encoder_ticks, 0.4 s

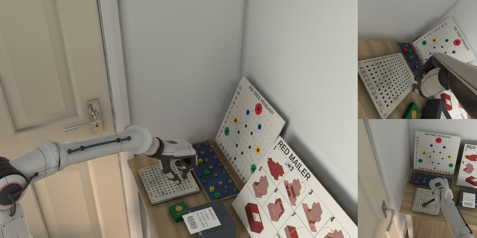R joints 10 -3 113 -26 35 -3, 618 -125 72, 3 -23 -97, 99 -13 6, 2, tips 21 50 176, 23 84 179, 9 63 100, -14 57 91, -31 55 82. Torso joints 278. Base. Camera -246 -789 1169, 63 48 -61, 60 -80 -2
2158,2014,3329,1748,2443,2012,2,21,50,176,23,84,179,9,63,100,-14,57,91,-31,55,82,278,0,0,2048

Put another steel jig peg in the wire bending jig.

2193,2185,3137,1780,2442,1952,2,21,50,176,23,83,179,9,63,104,-14,57,94,-30,55,84,278,0,0,2048
